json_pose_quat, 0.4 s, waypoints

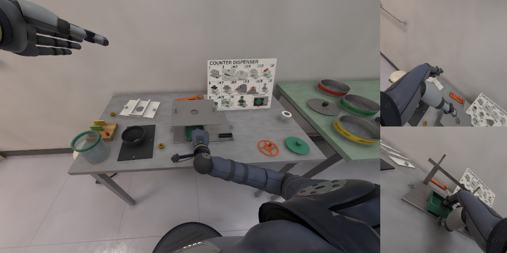R 503 -200 29, 49 -17 -85, 80 -28 52, 16, tips 15 31 124, 24 62 126, 6 62 126, -10 40 66, -22 39 59. L 509 57 493, 46 -77 -44, -85 -52 2, 96, tips 15 12 123, 21 -106 124, 4 -106 125, -13 -107 122, -28 -104 102. Base. Head -21 47. Camera 125 -28 567, 64 -24 -73, -35 -94 0
{"right": {"position": [0.503, -0.200, 0.029], "rotation": [0.221, 0.785, 0.557, 0.158], "gripper": 0.016, "thumb": [0.015, 0.031, 0.124], "index": [0.024, 0.062, 0.126], "middle": [0.006, 0.062, 0.126], "ring": [-0.010, 0.040, 0.066], "little": [-0.022, 0.039, 0.059]}, "left": {"position": [0.509, 0.057, 0.493], "rotation": [0.264, 0.744, -0.411, 0.456], "gripper": 0.096, "thumb": [0.015, 0.012, 0.123], "index": [0.021, -0.106, 0.124], "middle": [0.004, -0.106, 0.125], "ring": [-0.013, -0.107, 0.122], "little": [-0.028, -0.104, 0.102]}, "base": [0.000, 0.000, 0.000], "head": [-0.362, 0.818]}

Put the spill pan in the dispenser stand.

{"right": {"position": [0.512, -0.187, 0.035], "rotation": [0.178, 0.784, 0.534, 0.263], "thumb": [0.015, 0.032, 0.124], "ring": [-0.010, 0.040, 0.065]}, "left": {"position": [0.508, 0.057, 0.493]}}
